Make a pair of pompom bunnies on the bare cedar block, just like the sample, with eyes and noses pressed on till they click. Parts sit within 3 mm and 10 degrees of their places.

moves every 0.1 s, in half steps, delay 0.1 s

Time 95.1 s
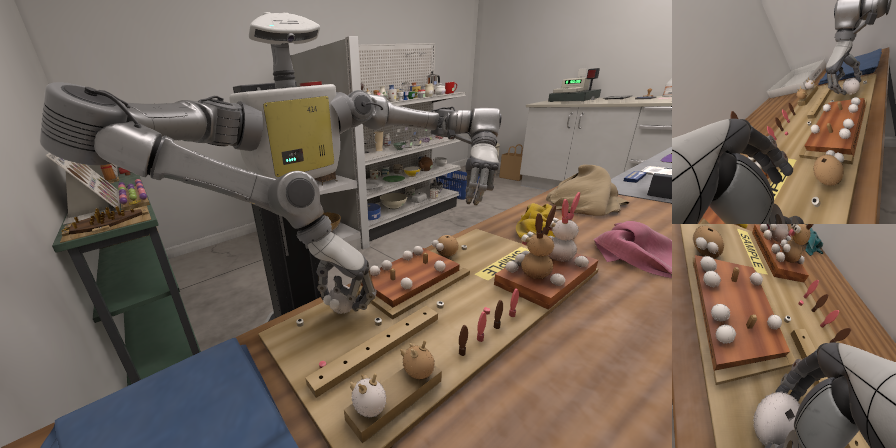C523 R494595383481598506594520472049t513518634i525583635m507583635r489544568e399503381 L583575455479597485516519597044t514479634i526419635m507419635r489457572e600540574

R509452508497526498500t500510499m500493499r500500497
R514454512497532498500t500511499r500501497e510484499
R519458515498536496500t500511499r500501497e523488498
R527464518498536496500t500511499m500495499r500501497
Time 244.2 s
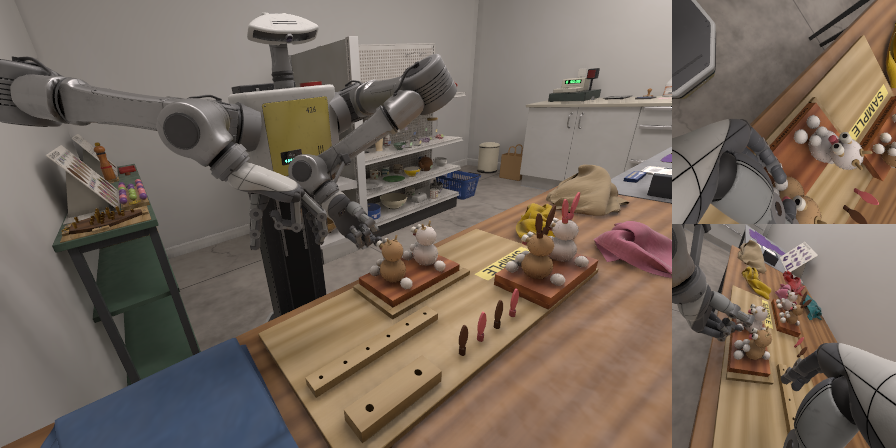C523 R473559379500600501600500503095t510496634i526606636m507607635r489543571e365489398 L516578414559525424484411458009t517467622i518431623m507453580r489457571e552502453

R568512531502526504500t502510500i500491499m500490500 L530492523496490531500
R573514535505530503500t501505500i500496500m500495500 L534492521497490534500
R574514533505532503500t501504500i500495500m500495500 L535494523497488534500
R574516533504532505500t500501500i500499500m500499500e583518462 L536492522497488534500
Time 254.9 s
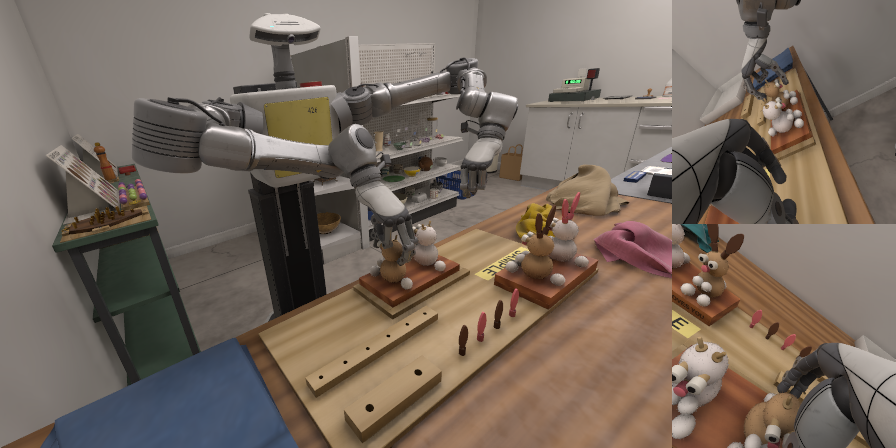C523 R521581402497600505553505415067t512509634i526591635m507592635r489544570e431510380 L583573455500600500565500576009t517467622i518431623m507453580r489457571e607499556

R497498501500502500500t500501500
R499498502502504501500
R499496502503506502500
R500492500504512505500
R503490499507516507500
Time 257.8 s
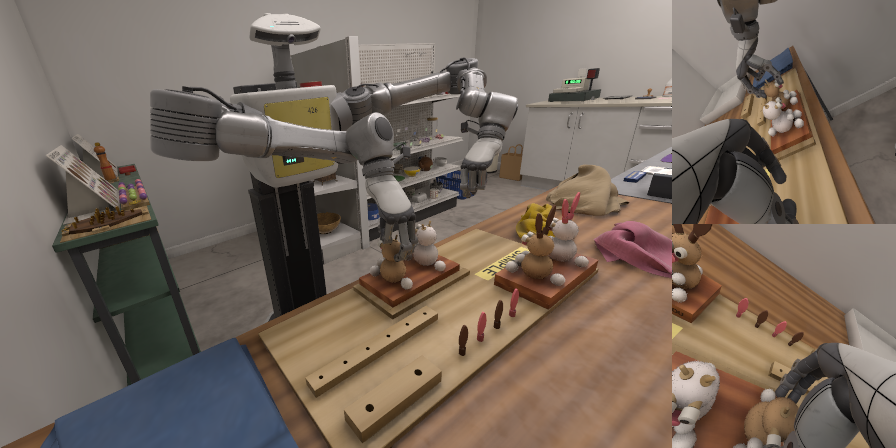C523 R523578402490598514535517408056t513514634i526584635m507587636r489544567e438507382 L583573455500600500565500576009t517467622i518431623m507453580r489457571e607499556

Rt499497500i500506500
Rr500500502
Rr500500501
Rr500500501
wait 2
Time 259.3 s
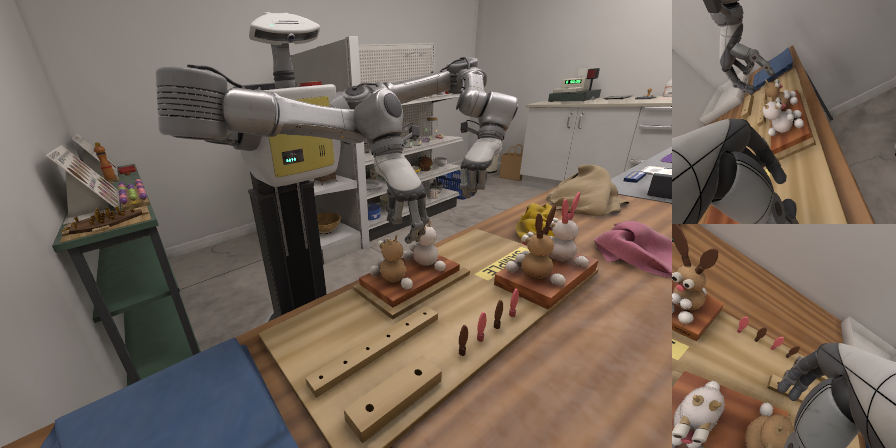C523 R529568404490598514535517408067t512510634i526592635m507592636r489544571e444500384 L583573455500600500565500576009t517467622i518431623m507453580r489457571e607499556

R564506548500498500500e577506532
R548504537
R529502524
R514498512
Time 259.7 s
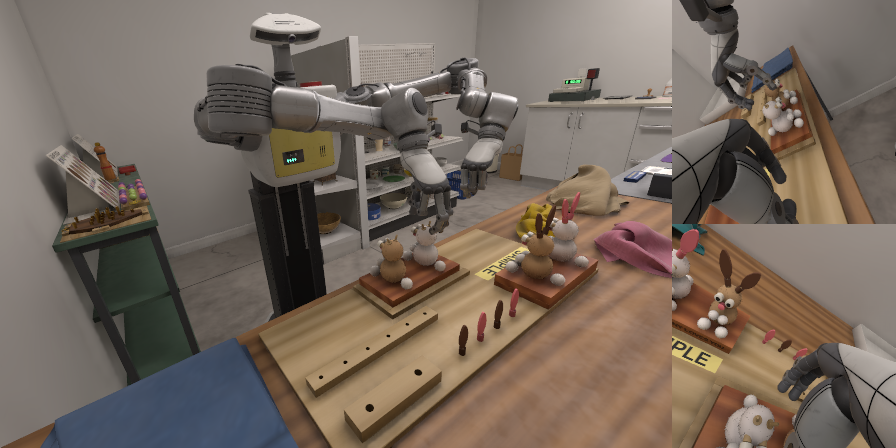C523 R544569415489598514535517408067t512510634i526592635m507592636r489544571e461501391 L583573455500600500565500576009t517467622i518431623m507453580r489457571e607499556

R502498504
hold
hold
R496504502
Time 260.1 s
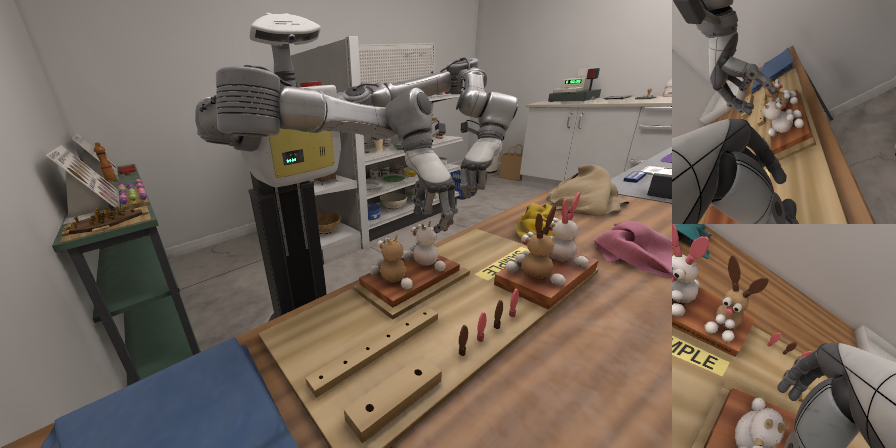C523 R545569415489598514535517408067t512510634i526592635m507592636r489544571e462502391 L583573455500600500565500576009t517467622i518431623m507453580r489457571e607499556

R495512504
R494522506500498500500
R492530504
R492530504
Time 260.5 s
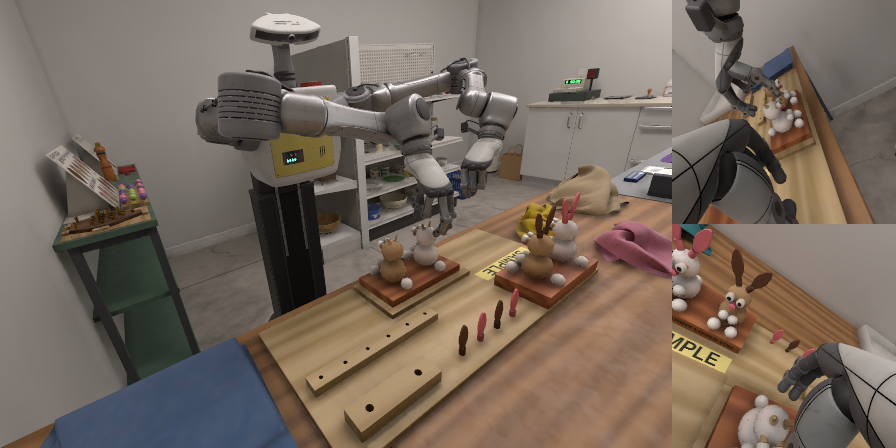C523 R545573416489598514536517408067t512510634i526592635m507592636r489544571e462503391 L583573455500600500565500576009t517467622i518431623m507453580r489457571e607499556

R494526506t500502500i500498500m500498500
R495518504t501505500i500495500m500495500
R496510502t501505500i500495500m500495500
R496502499499500497500t501505500i500495500m500495499
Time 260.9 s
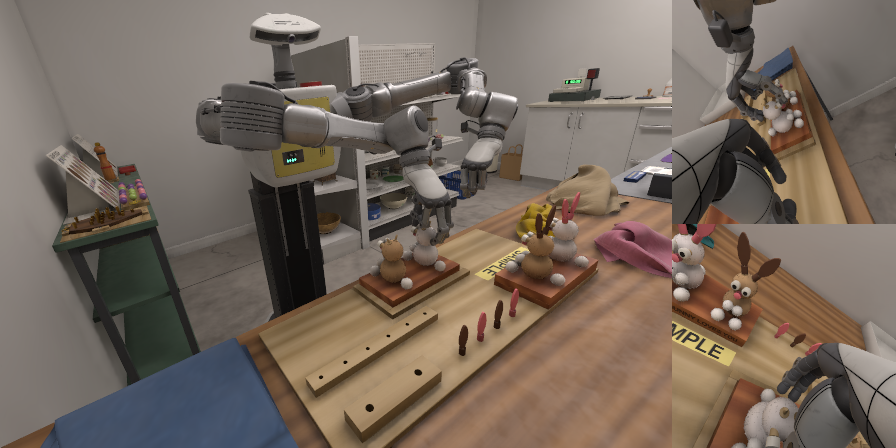C523 R544578417489598514536517408058t513514634i526588635m507588636r489544571e462508391 L583573455500600500565500576009t517467622i518431623m507453580r489457571e607499556

R496500499t501504500i500495500m500495499
Rt500499500i500495500m500495500
Ri500495500m500501500
Ri500495500m500501500
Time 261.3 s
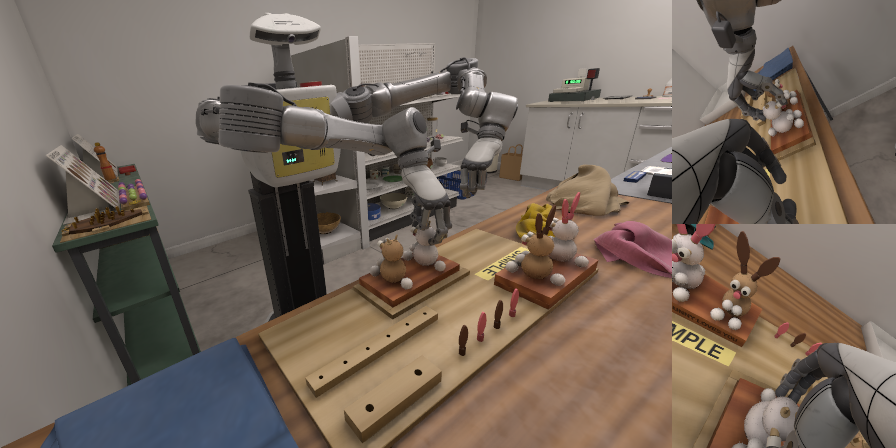C523 R544579417490599514536517408054t513514634i526583635m507585635r489544571e462508391 L583573455500600500565500576009t517467622i518431623m507453580r489457571e607499556

Ri500499500
Rt501509500i499498500m500495500r500500499
Rt502521498i499493499m500490498r500500497
Rt502530494i498486497m500486496r500500497
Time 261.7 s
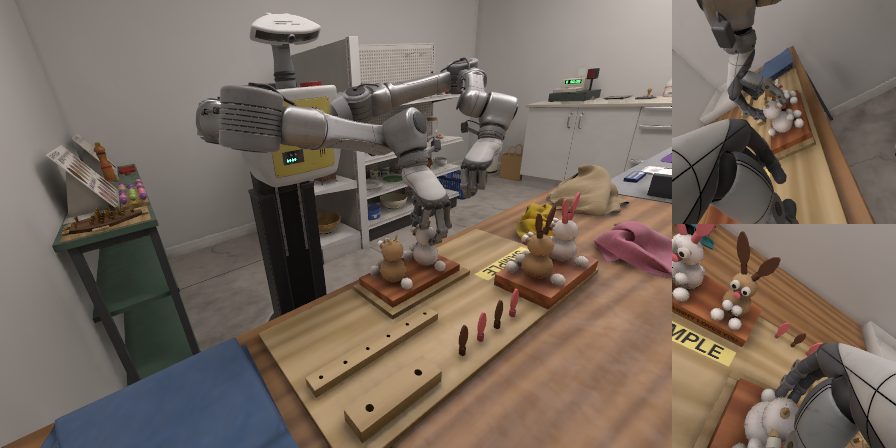C523 R544579417490599514536517408052t513515634i526582636m507584635r489544570e462508391 L583573455500600500565500576009t517467622i518431623m507453580r489457571e607499556

Rt502531493i498484497m500485496r500500497
Rt502532492i498482496m500483495r500500497
Rt501523495i499486497m500487497
Rt500508499i500496499m500496499r500500501
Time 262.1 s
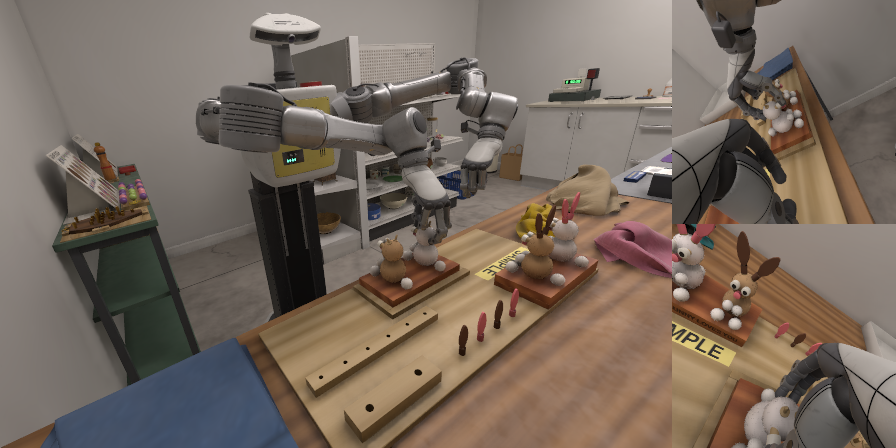C523 R544579417490599514536517408048t513518634i526581635m507583635r489544566e462508391 L583573455500600500565500576009t517467622i518431623m507453580r489457571e607499556

Rt500499500i500501500m500501500r500500502
hold
Rt500499500i499501500m500501500
Ri499501500m500501500
Rt500498500i500504500m500503500
Rt499494500i500509500m500507500r500500501
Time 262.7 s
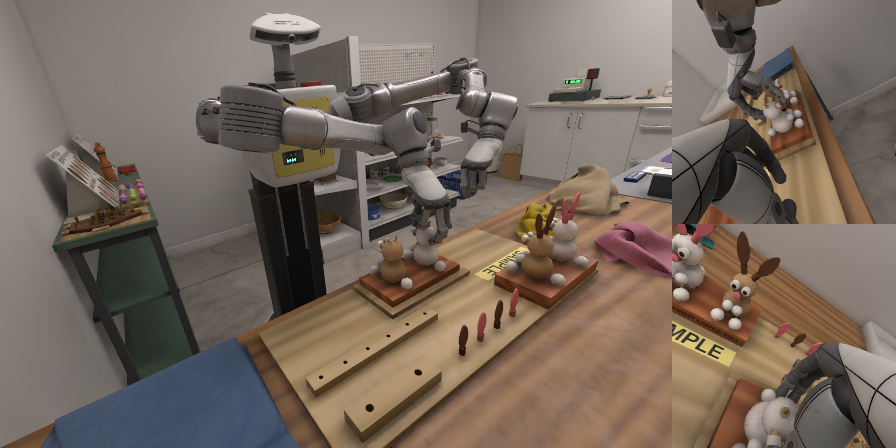C523 R544579417490599514536517408055t513514634i525584635m507586635r489544568e462508391 L583573455500600500565500576009t517467622i518431623m507453580r489457571e607499556

Rt499494500r500500502
Rt499497500i500505500r500500503
hold
hold
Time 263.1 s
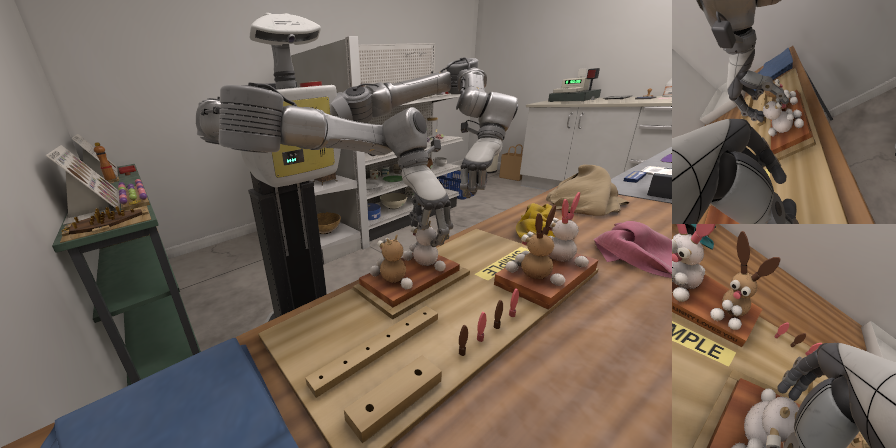C523 R544579417490599514536517408067t512509634i525592635m507592635r489544570e462508391 L583573455500600500565500576009t517467622i518431623m507453580r489457571e607499556

R497498501500498500500
R497498501498496499500
R496500502497494498500
R493504503494488494500
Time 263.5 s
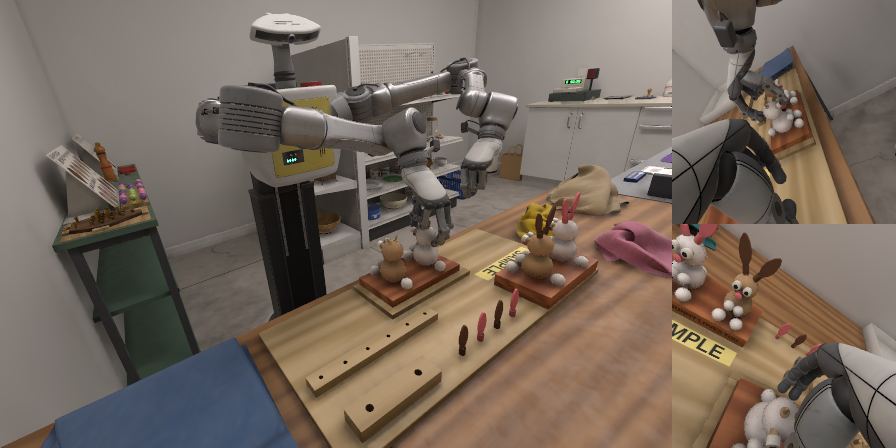C523 R544579417490599513538516409067t512509634i525592635m507592635r489544571e461508391 L583573455500600500565500576009t517467622i518431623m507453580r489457571e607499556

R492506502493484493500
R492508502492482490500
R492508502494482491500t500503500i500498500m500498500e482502491
R493506500494486494500t501506500i500495500m500495500e489502495
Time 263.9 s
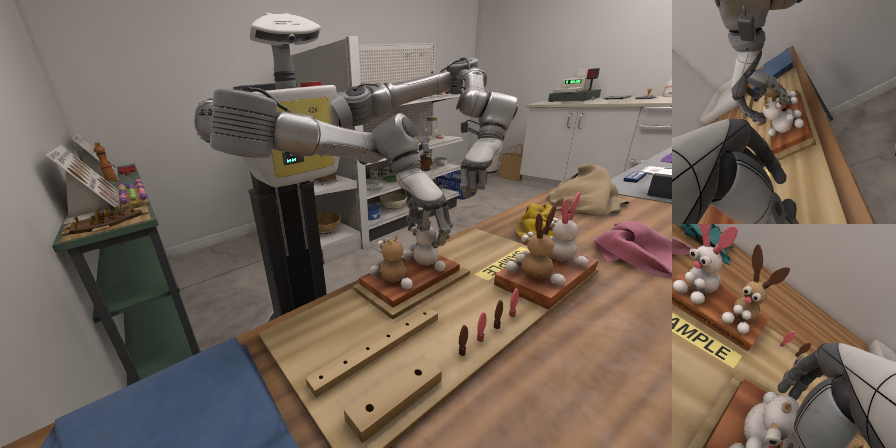C523 R543581417495600506551508414066t512510634i525592635m507592635r489544571e458509389 L583573455500600500565500576009t517467622i518431623m507453580r489457571e607499556

R496502502496492495500i500495500
Rt501505500i500495500m500495500
Rt501504500i500495500m500495500
Rt501504500i500495500m500495500
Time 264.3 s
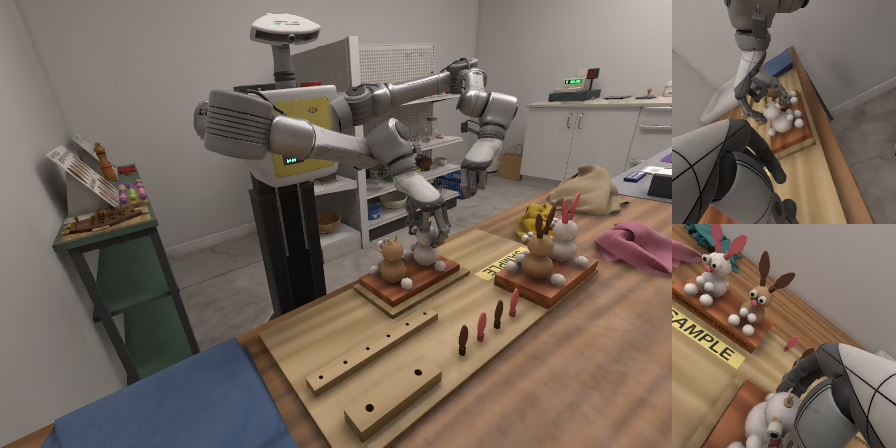C523 R543581417497600504554505416053t513516634i525585635m507585635r489544571e457509388 L583573455500600500565500576009t517467622i518431623m507453580r489457571e607499556

Rt500499500i500495500m500495500
Rt500503500i500499500m500499500
Rt501514498i499496499m500496499r500500498
Rt502526495i499491498m500492497r500500497
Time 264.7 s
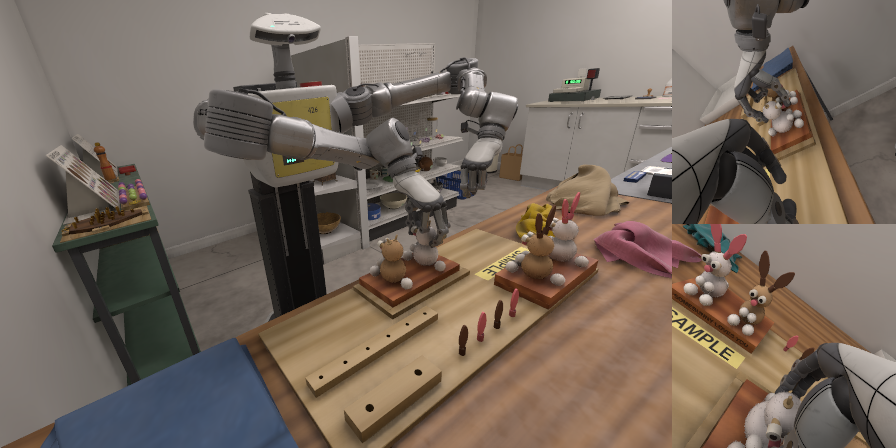C523 R543581417497600504554505416051t513515634i526582636m507583635r489544571e457510388 L583573455500600500565500576009t517467622i518431623m507453580r489457571e607499556

Rt503532492i499486497m500486496r500500497
Rt502531492r500500497
Rt502531492i498484497m500484496r500500497
Rt502531492i498484497r500500497
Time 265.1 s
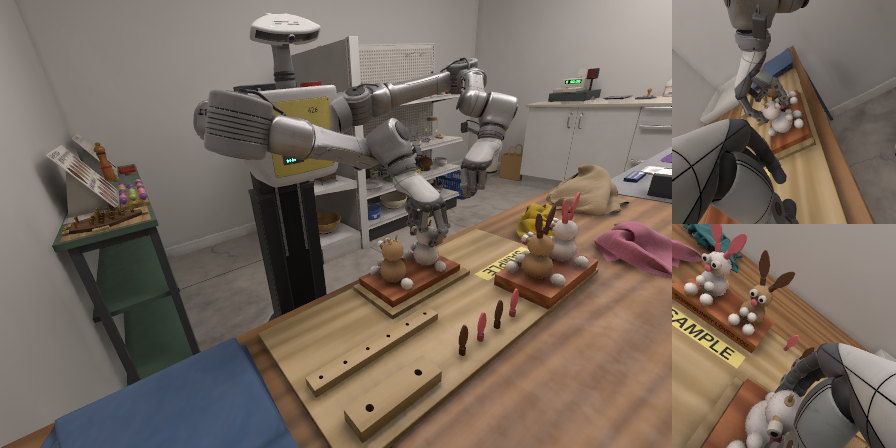C523 R543581417497600505554506416046t514520633i526581635m507582635r489544566e457510388 L583573455500600500565500576009t517467622i518431623m507453580r489457571e607499556

Rt502531492r500501497
Rt502532492r500501497
Rt502524495i498489498m500489497
Rt500509499i499496499m500496499r500499501
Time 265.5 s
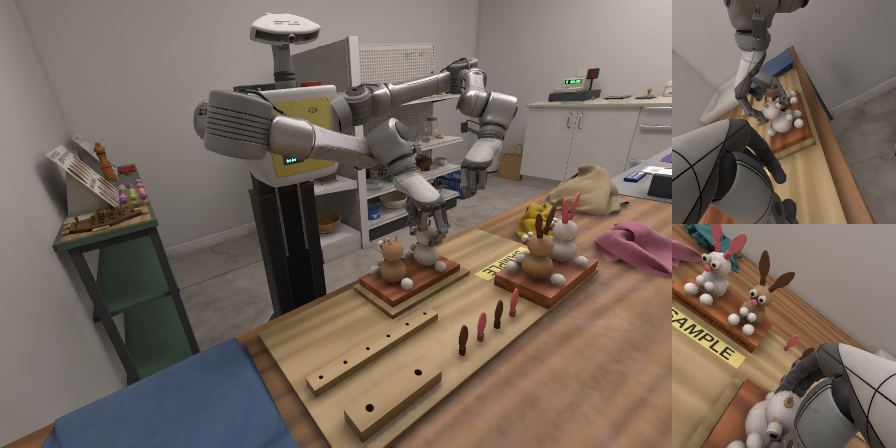C523 R543581417497600505554506416045t513519634i526580635m507581635r489545563e457510388 L583573455500600500565500576009t517467622i518431623m507453580r489457571e607499556

Rt500500499i500501500m500501500r500499502
Rt500500499
Ri500501500m500501500
Rt500500501i500501500m500501500
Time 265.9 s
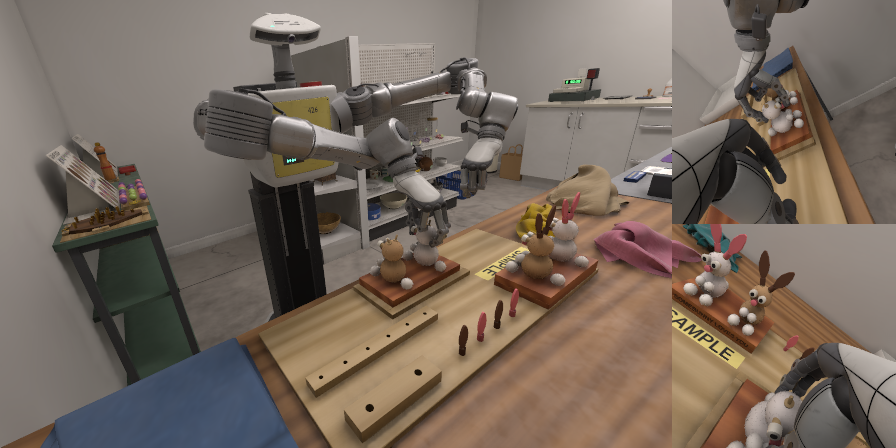C523 R543581417497600504554506416050t513516633i526581635m507583635r489544564e457509388 L583573455500600500565500576009t517467622i518431623m507453580r489457571e607499556

Rt500498501i500503500m500503500
Rt499495500i500507500m500507500r500500502
Rt499493500i500509500m500509500r500500504
Rt499495500m500506500r500500505
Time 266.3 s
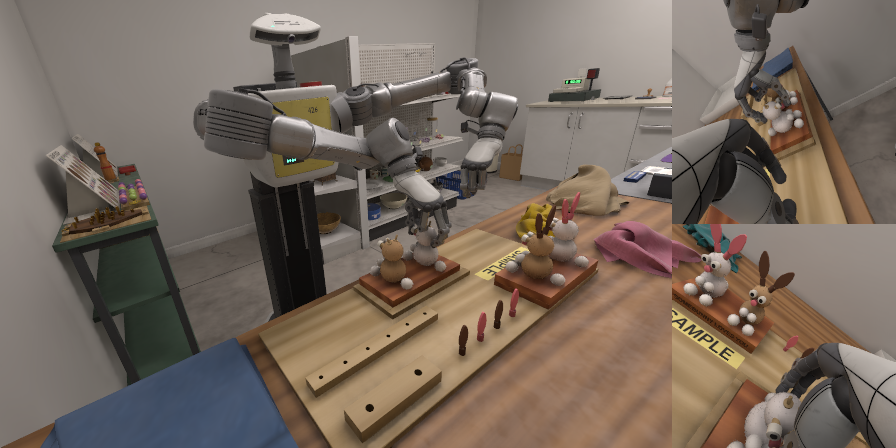C523 R543581417497600504554505416062t512511634i526588635m507590635r489544567e457509388 L583573455500600500565500576009t517467622i518431623m507453580r489457571e607499556

Rr500500504
Ri499501500
R497498501500498500500t500501500r500500502
R496496499502494501500t500501500
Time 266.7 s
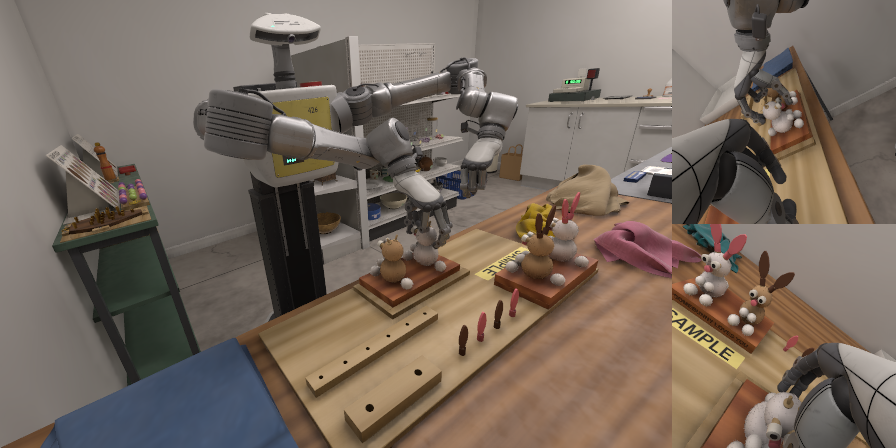C523 R543581417497600504554505416067t512509634i525592635m507592635r489544571e457509388 L583573455500600500565500576009t517467622i518431623m507453580r489457571e607499556

R496494499504488501500
R498492499506480502500
R498492499509472504500
R498490499512470503500
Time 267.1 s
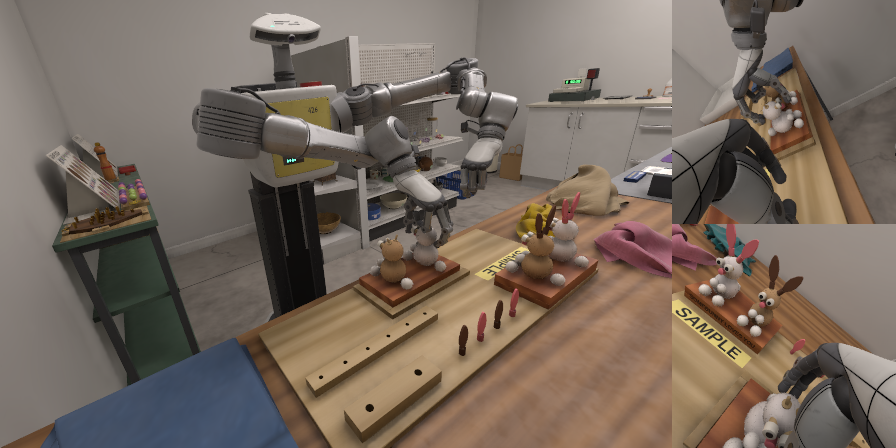C523 R543580417494599508565510425066t512510634i525592635m507592635r489544572e453508387 L583573455500600500565500576009t517467622i518431623m507453580r489457571e607499556

R499488497512470503500t500502500i500497500m500498500
R498490499509476501500t501505500i500494500m500495500
R498494499507484500500
R497496501t501505500i500495500m500495500
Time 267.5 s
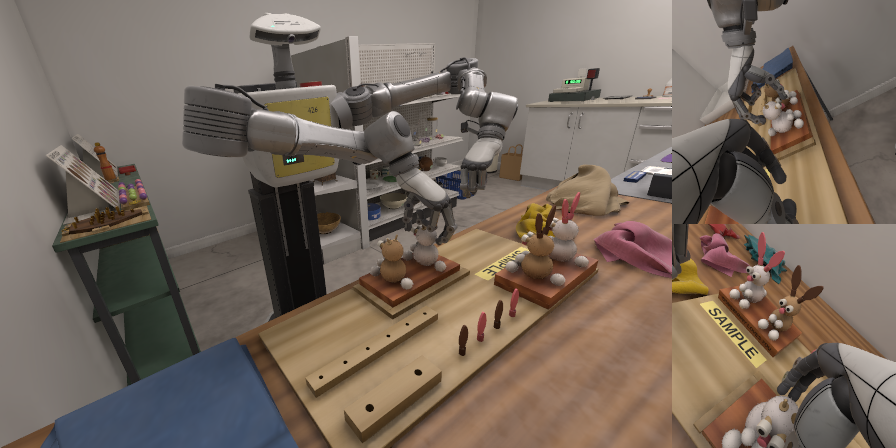C523 R543579416490599513577516438059t512513634i525587635m507589635r489544572e449507385 L583573455500600500565500576009t517467622i518431623m507453580r489457571e607499556

Rt501504500i500495500m500495500
Rt501504500i500495500m500495500
Rt500499500i500501500m500500501
Rt500508499i500498500m500497499r500500499
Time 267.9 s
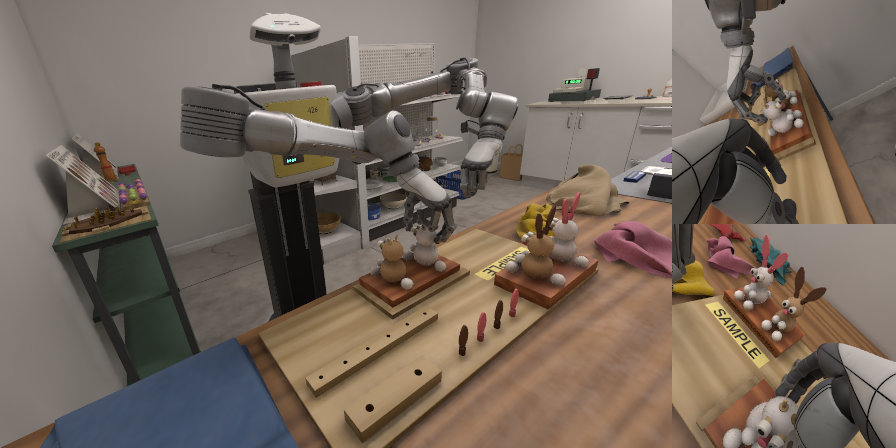C523 R543578416490598514578517440054t513514634i525583635m507585636r489544572e448507385 L583573455500600500565500576009t517467622i518431623m507453580r489457571e607499556

Rt501520497i499492499m500492498r500500497
Rt502530494i499486498m499486496r500500497
Rt502531493i499485497m499485496r500500497
Rt502531493i498483497m500482496r500500497
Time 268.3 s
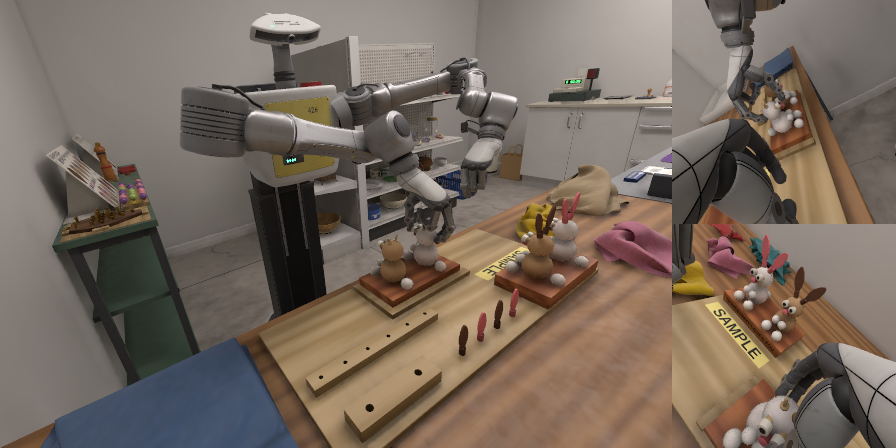C523 R543578416490598514578517439049t513518634i526582635m506585635r489544569e448507385 L583573455500600500565500576009t517467622i518431623m507453580r489457571e607499556

Rt502530493i498483497m500482495r500500497
Rt502531492r500500497
Rt502531492i498485497r500501497
R497498501500502500500t502531492r500501497e503494502
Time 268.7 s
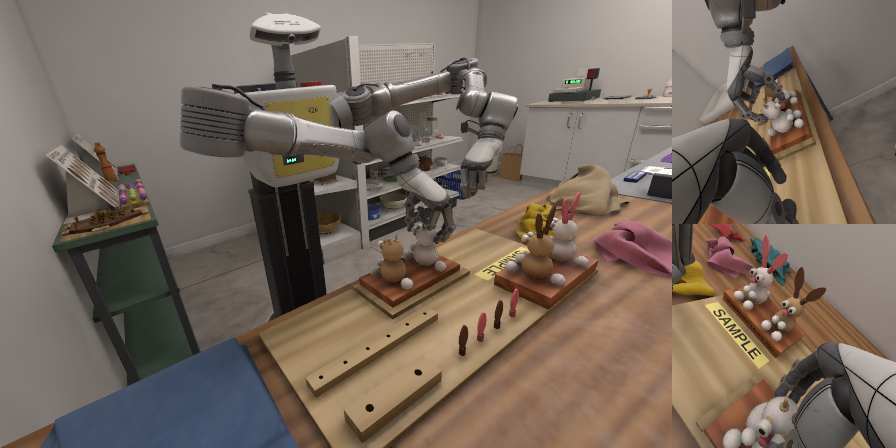C523 R543578416490598514578517439048t513518634i526581635m507584635r489544564e448507385 L583573455500600500565500576009t517467622i518431623m507453580r489457571e607499556

R497500501500504500500t502531492r500501497 Le502502494
R497498501500506500500t502531492
R497500501500506500500t501524495i498488498m500487497
Rt500508499i499496499m500496499r500500501
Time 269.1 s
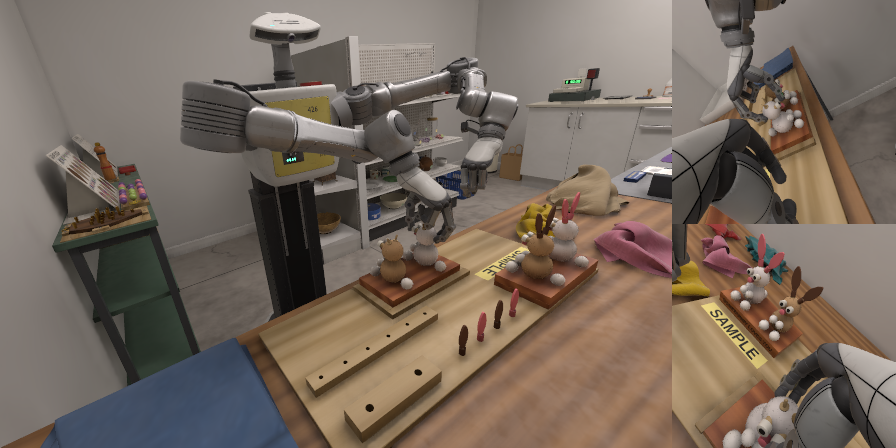C523 R543578416490598514576517437048t513518634i526581635m507584635r489545561e449506385 L583573455500600500565500576009t517467622i518431623m507453580r489457571e607499556

Rt500499500i500501500m500501500
hold
Ri500501500m500501500
Rt500501500i500501500m500501500
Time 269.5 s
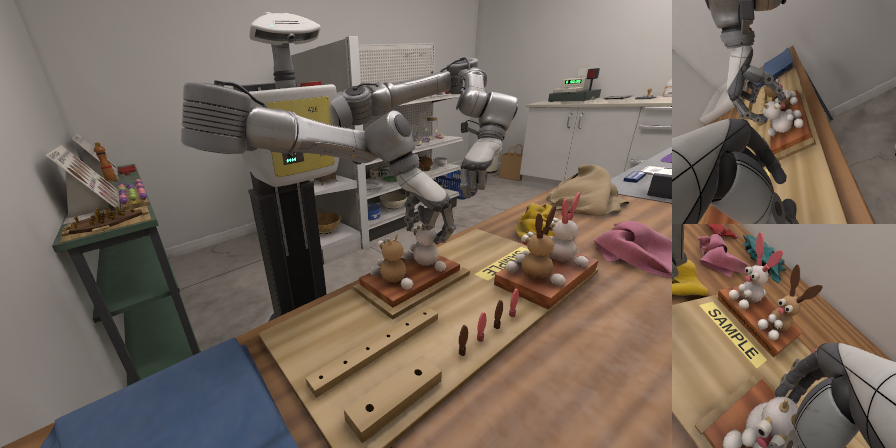C523 R543578416491598515575517436052t513516634i526583635m507586635r489545562e449506385 L583573455500600500565500576009t517467622i518431623m507453580r489457571e607499556

Rt500498500i500503500m500503500
Rt499494500i500507500m500507500r500499503
Rt499492500i500509500m500508500r500499505
Rt499495500i500506500m500504500r500499506
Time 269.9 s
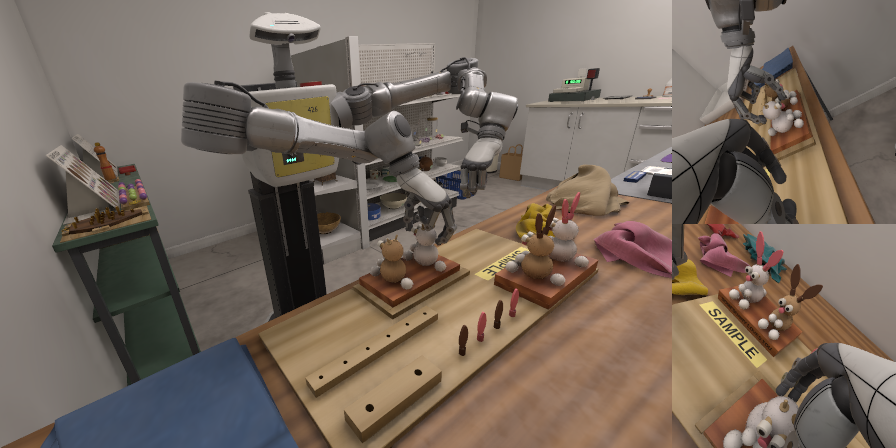C523 R543579416490598515575517436062t512512634i526588635m507591635r489544564e449506385 L583573455500600500565500576009t517467622i518431623m507453580r489457571e607499556

Rt500499500m501500500r500499505
Rm500499500
Rm500499500r500500502
hold
hold
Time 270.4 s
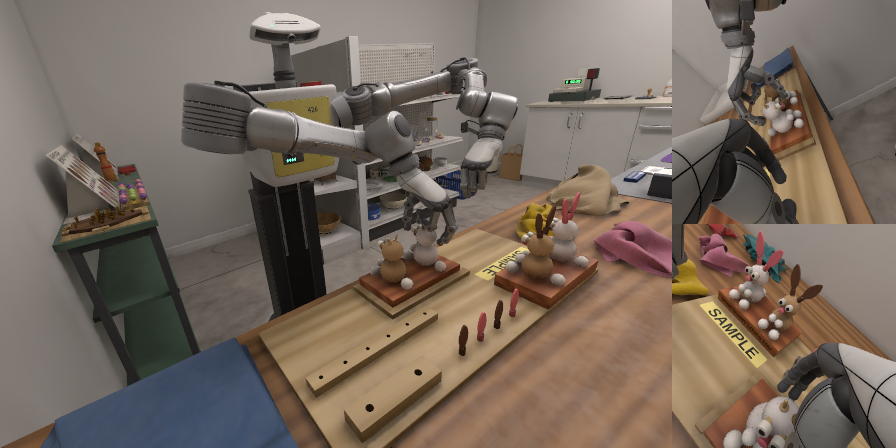C523 R543579416490598515575517436067t512509634i526592635m507593635r489543571e449506385 L583573455500600500565500576009t517467622i518431623m507453580r489457571e607499556

R497488501 L497492498500494500500t500499500i500501500
R498478499 L496486492500488500500t500498500i500502500m500500498r500500498
R499464494 L495478482500480500500t500499500i500501500m500499500r500500499
R498454492 L495470472500472500500r500500501
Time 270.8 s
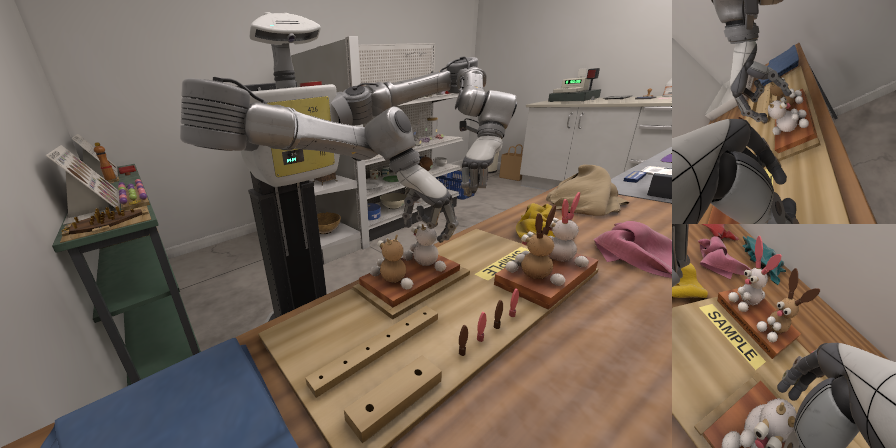C523 R543575416490598515575517436067t512509634i526592635m507592635r489544571e449504385 L583571453500600500559500581007t517466622i518432624m507453579r489457570e607498556

R486452486499498497500 L492466458498466499500r500500501
R466458479501494496500 L491464446498464499500
R442468468501488491500 L488468432498464499500
R420480461501484488500 L487474419498464499500
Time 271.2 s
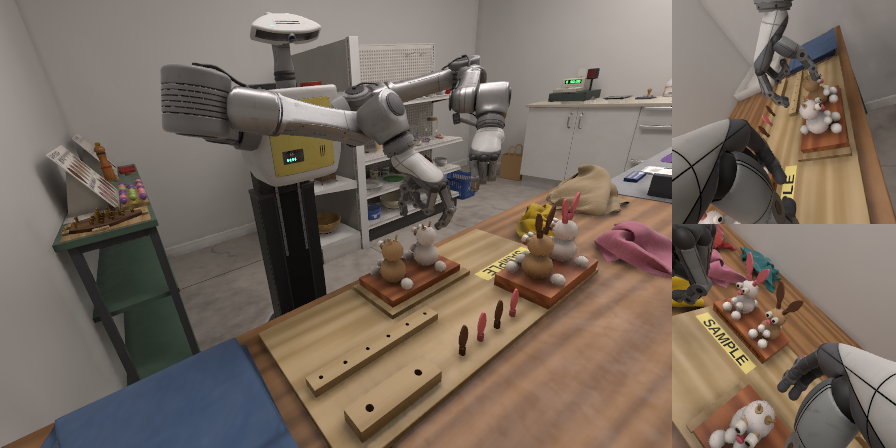C523 R539566412493599514578515439067t512509634i526592635m507592635r489544571e443500384 L582565444500600500539500592008t517466622i518432624m507453580r489457571e607497552

R409488456501484488500 L485480411498464499500e504508418
R407488455502484487500e371500491 L486484406499464497500e502514410
R408488458502482487500e370496500 L488488403497464498500e496522401
R408488458501482488500 L489494401497464498500
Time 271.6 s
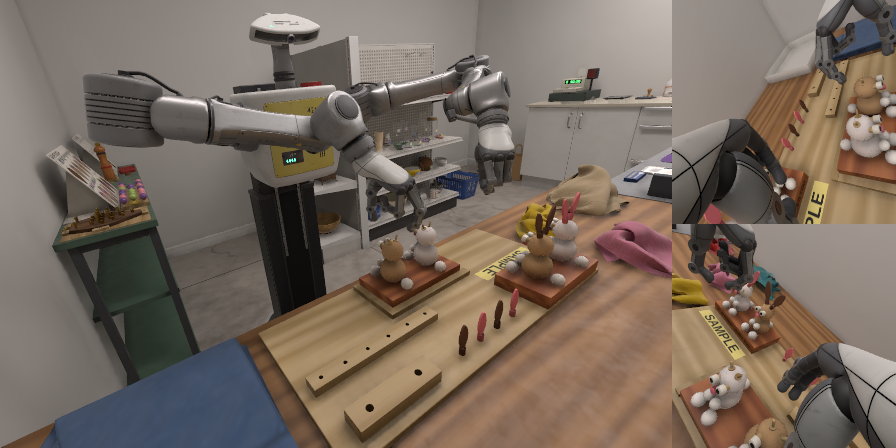C523 R521564403501599514586507449067t512509634i526592635m507592635r489544571e417500380 L580561424500600501513499599008t517466622i518432624m507453580r489457571e608499536

R408490458501484488500 L488500400497464498500
R406488456500484486500 L486504399497464498500
R406490456500482486500 L488510400497464498500
R406490456499482487500 L489516406498464499500
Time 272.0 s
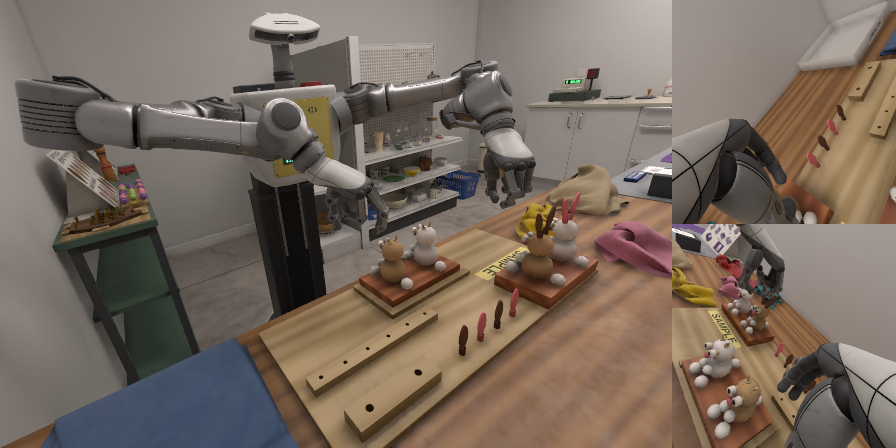C523 R499561392510599514592496462067t512509634i526592635m507592635r489544571e382498387 L577562400500600500483500599008t517466622i518432624m507453580r489457571e604506509

R408488458499484487500e405466552 L490528414498464499500
R410488459499484487500e416464554 L491540420498464496500
R416488460498484489500 L492554432498464496500
R422490462499486490500 L495568443497464498500e455548427
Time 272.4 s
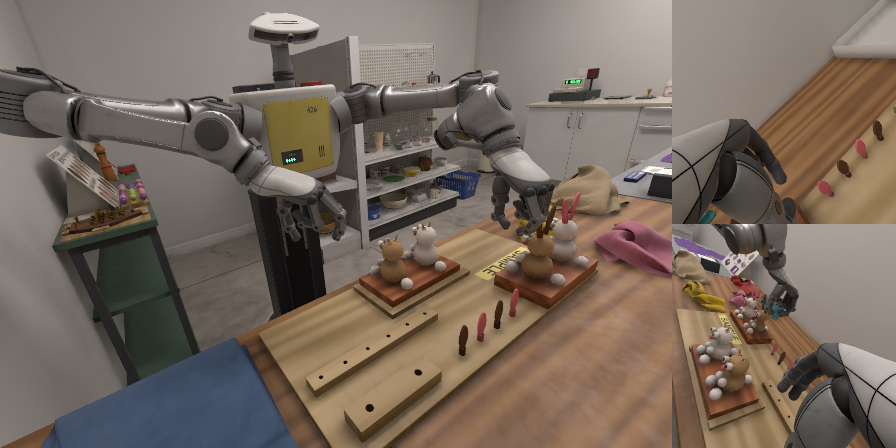C523 R482559384517598514595487473067t512509634i526592635m507592635r489544571e366493396 L575568384501600500461500592008t517466622i518432624m507453580r489457571e597511494

R441492473498488492500 L496580459497468498500
R462492484499492494500 L498580470497470498500
R483496496 L499566483498478499500
L500544493498486499500
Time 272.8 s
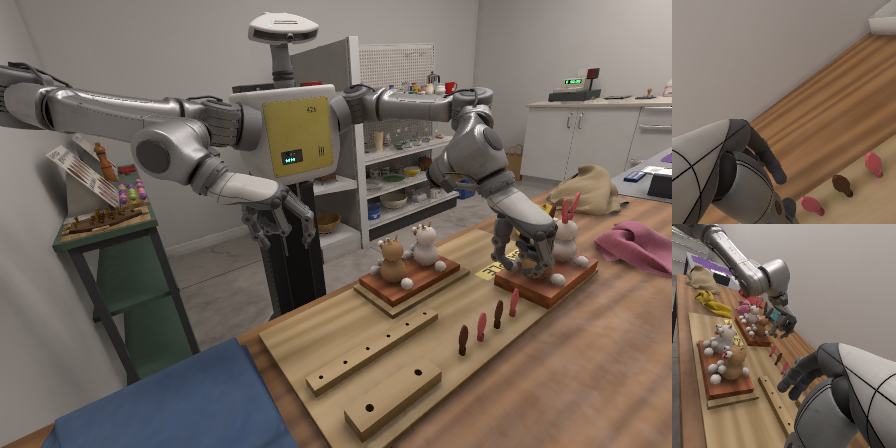C523 R471558378522596514596481480067t512509634i526592635m507592635r489544571e356489404 L574586374501600499440501580008t517466622i518432624m507453580r489457571e588523480

R501498503 L502522501498492499500
hold
hold
L501500503
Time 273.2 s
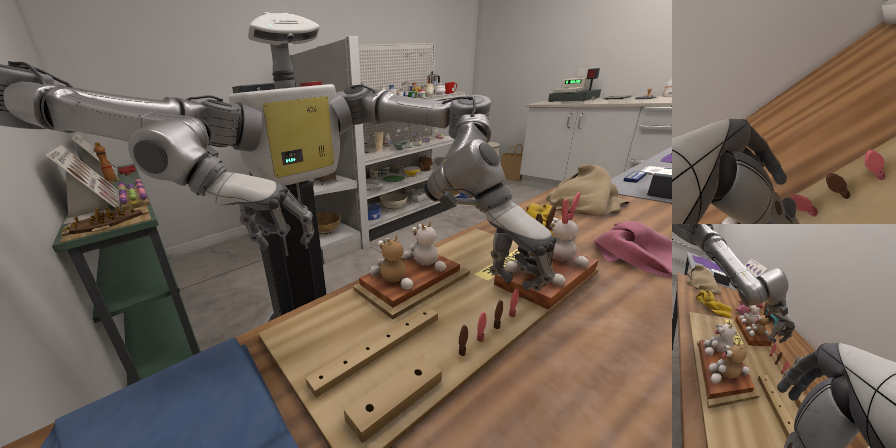C523 R471558378522597515596482480067t512509634i526592635m507592635r489544571e356489404 L574589374502600498437502578008t517466622i518432624m507453580r489457571e587526480

L501500503
hold
R502498504
R503498507
hold
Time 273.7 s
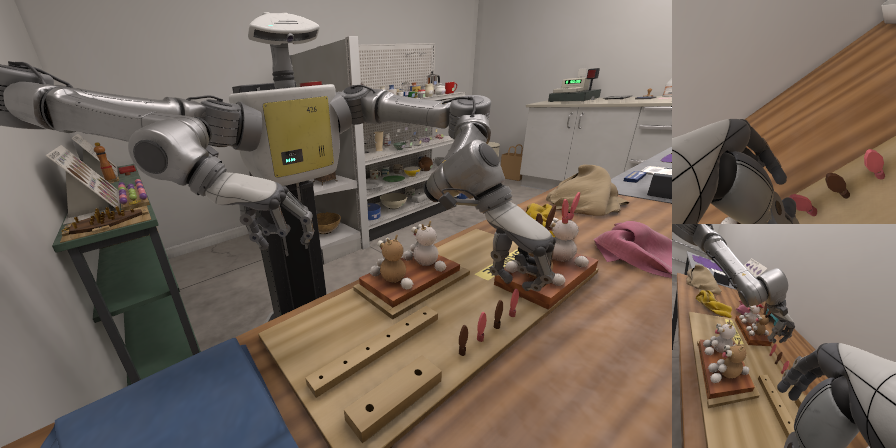C523 R471558378522597515596482480067t512509634i526592635m507592635r489544571e356489404 L574589374502600499437502578008t517466622i518432624m507453580r489457571e586526480

hold
hold
L501504503
L501512503
L501520503500502500500
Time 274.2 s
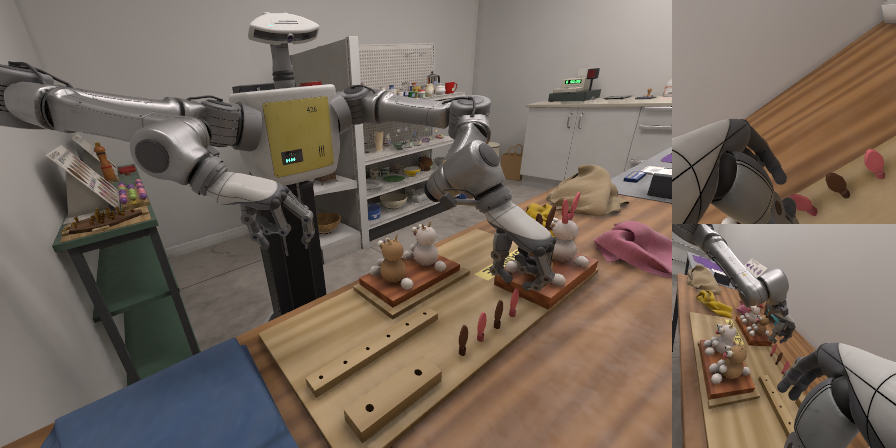C523 R471558379522597515596482480067t512509634i526592635m507592635r489544571e356489404 L575590374502600499437502578008t517466622i518432624m507453580r489457571e586527480

L501526503
L501526503e493512493
L499524502t500498500i500502500
R501498503 L499514502t501495500i501505500
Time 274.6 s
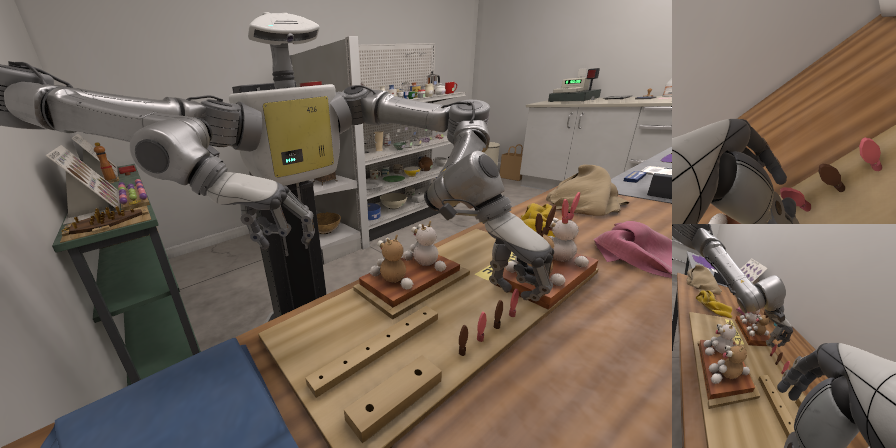C523 R471558379521597515596482480067t512509634i526592635m507592635r489544571e356490404 L575595374502600499438502578008t517466622i518432624m507453580r489457571e586529479

L499508504500500500500
Lt501495500i501505500
L501500503t501495500i500505500
Lt501495500i500505500
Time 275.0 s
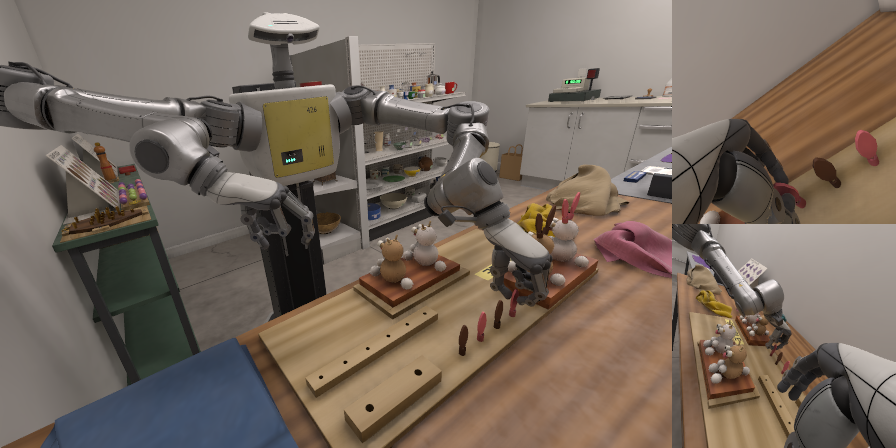C523 R471558378522597515596482480067t512509634i526592635m507592635r489544571e356490404 L574597374502600499438502578000t518461622i519437624m507453580r489457571e585530479

Lt501495500i500505500
Lt500499499i500501499
Lt500497498i501504497m500500499r500500498
L501494503t500496498i501505497m500500496r500500497
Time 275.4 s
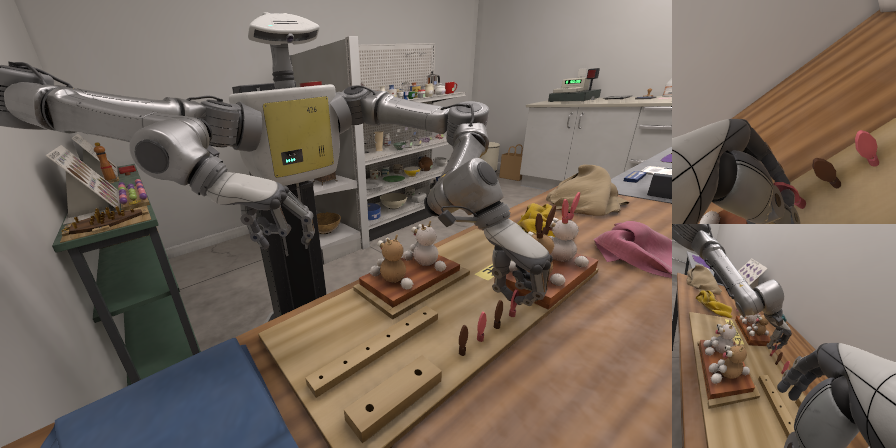C523 R471558378522597515596482480067t512509634i526592635m507592635r489544571e356490404 L574597374502600499438502578000t518458622i519440624m507453580r489457571e585530479

L501486503r500500497
L501474503m500500497r500500497
L499464504m500500497r500500497
L498448506m500500497r500500497
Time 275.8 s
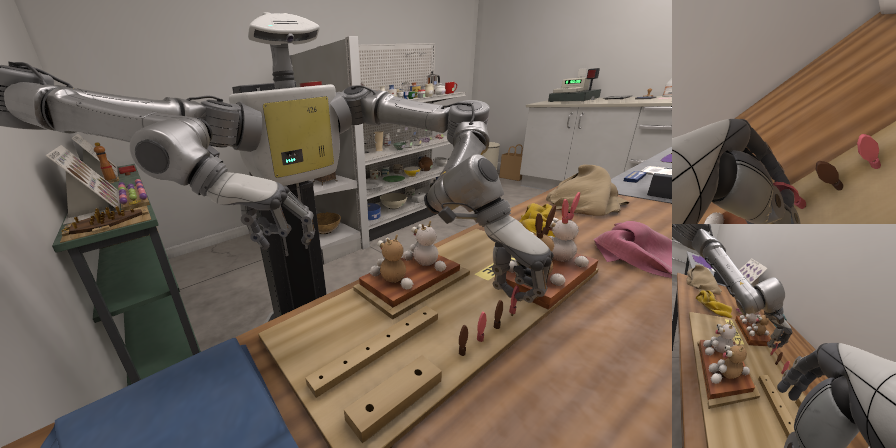C523 R471558378522597515596482480067t512509634i526592635m507592635r489544571e356490404 L575594374502600499438502578000t518457622i519441623m507452576r489457567e586528480

L497430508499500502500
L498414511498500503500t500495499m500500497r500499497e511450505
L496404514497500505500e513442509
L491402521497500505500m500500497r500499498
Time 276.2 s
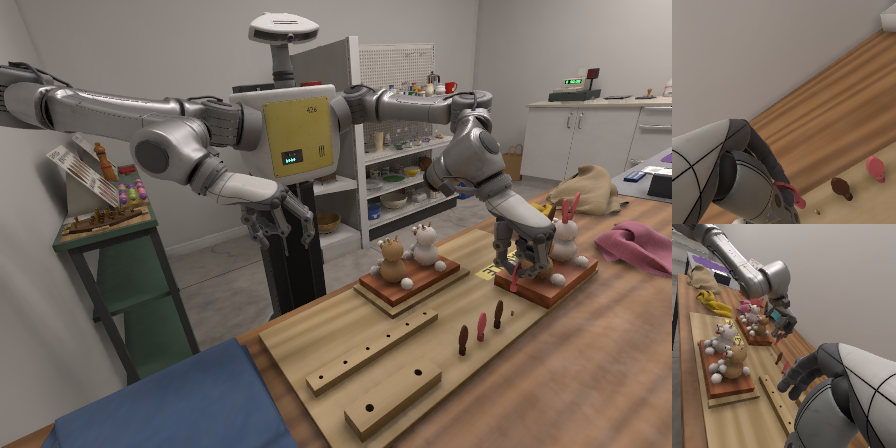C523 R471558378522597515596482480067t512509634i526592635m507592635r489544571e356489404 L574578375500600497438502578000t518457622i519441623m507452572r489456563e589518482

L486408532496500507500
L477424549493500510500
L470446566492500512500
L463470581489500512500e535494559
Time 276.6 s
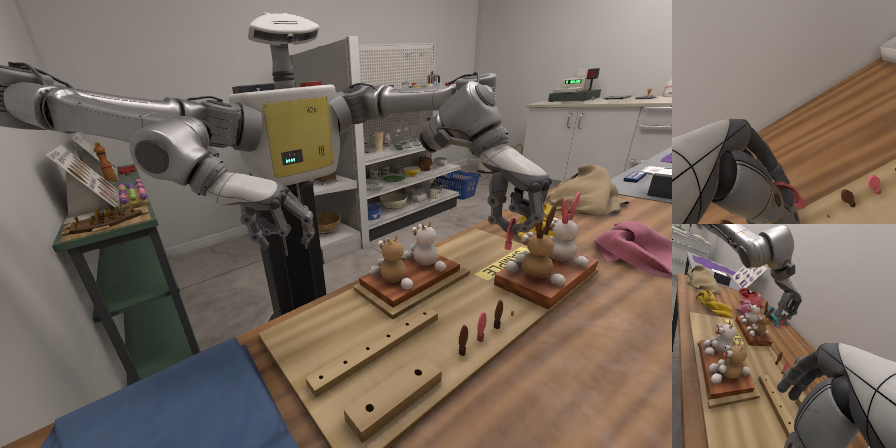C523 R471558378522597515596482480067t512509634i526592635m507592635r489544571e356490404 L571562381496600493437503578000t518457622i519441624m507452570r489455562e593511488

L458488588489500512500e536502565
L455498593490500515500e534510568
Re505502496 L454504594490500515500
L455508593490500515500
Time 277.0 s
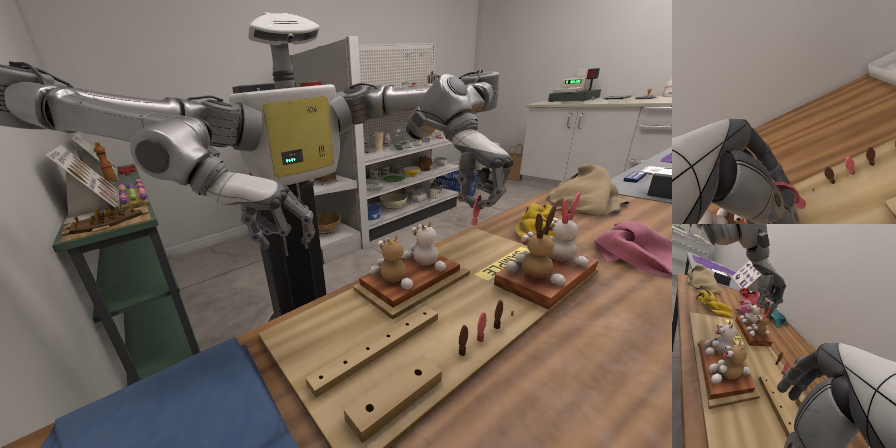C523 R471558379522597515596482480067t512509634i526592635m507592635r489544571e356490404 L562558398488598484437504578000t518457622i519441624m507452570r489455562e601511502

L457512589490500515500
L464522575490500515500
L472526553491500513500
L482524531494500508500
